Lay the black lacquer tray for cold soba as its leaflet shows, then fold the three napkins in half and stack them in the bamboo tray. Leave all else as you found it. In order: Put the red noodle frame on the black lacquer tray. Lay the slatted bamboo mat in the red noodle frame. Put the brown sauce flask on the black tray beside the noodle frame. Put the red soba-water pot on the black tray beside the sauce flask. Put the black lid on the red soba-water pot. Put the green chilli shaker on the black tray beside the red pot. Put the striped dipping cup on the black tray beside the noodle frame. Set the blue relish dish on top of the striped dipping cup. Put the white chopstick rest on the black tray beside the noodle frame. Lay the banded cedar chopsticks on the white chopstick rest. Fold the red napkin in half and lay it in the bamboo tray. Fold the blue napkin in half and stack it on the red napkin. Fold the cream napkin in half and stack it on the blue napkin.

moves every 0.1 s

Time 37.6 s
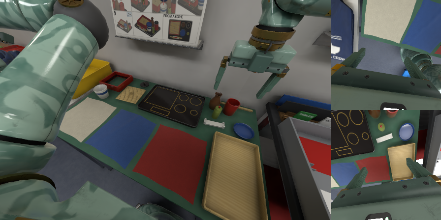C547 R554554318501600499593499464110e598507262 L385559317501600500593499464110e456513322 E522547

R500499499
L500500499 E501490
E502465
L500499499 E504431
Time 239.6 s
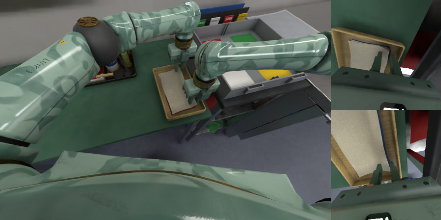C564 R530605311500600500596500527022e598535294 L517603357500600500596500527022e460541312 E506564

hold
hold
R502497500 L502497500
R503495500 L503495500
R503493500 L503493500
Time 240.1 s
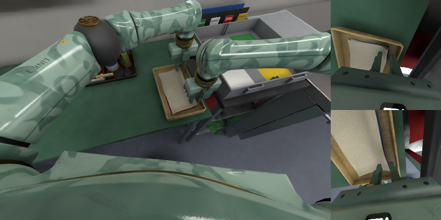C564 R530603311500600500596500527022e599534293 L517602357500600500596500527022e461540312 E506564

R502492500 L502491500
R501488500e503496498 L501488500
R500485499500500500503 L500484500500500500503
R499481498 L499480499
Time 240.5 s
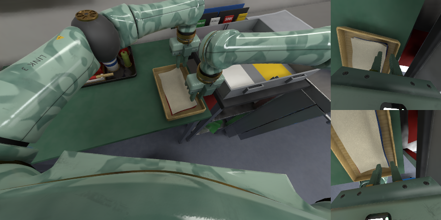C564 R531598311500600500596500527025e600532293 L518596357500600500596500527022e462538312 E506564

R499479499 L498478499500500500508
R499483499 L498478499
R500488499500500500505 L496478498500500500525
R500487499 L492469496
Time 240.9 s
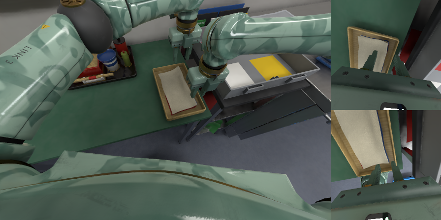C564 R531591311500600500596500527030e600527292 L516587357500600500596500527047e459533313 E506564

R499484500500500500503 L487461494500500500508
R499482499 L476465488500501500500
R499482499500500499504 L464475483500502500505
R499482499 L456485479499502500500
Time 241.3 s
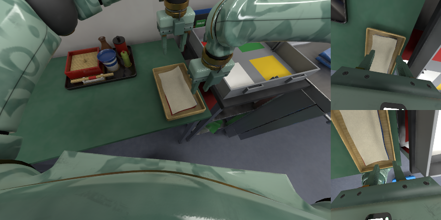C564 R530584311500600500596500527037e600522292 L505573351501600501597499525060e445524315 E506564

R499482499500500500504 L453492476499502500505
R499482499 L454495476499503501500
R499482499500500500504 L456495478498503501505
R500481499 L457496478498502501500
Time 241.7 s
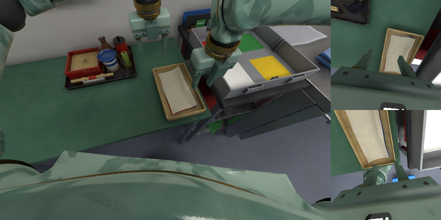C564 R530576311500600500596500527045e600517291 L486571342500600501598499522070e422521312 E506564

R500482500500500500504 L456496478499502500505
R501482500 L455495477499503500500
R503483500500500500509 L453495476499503501505
R507484502500502500500 L454496476499502501500
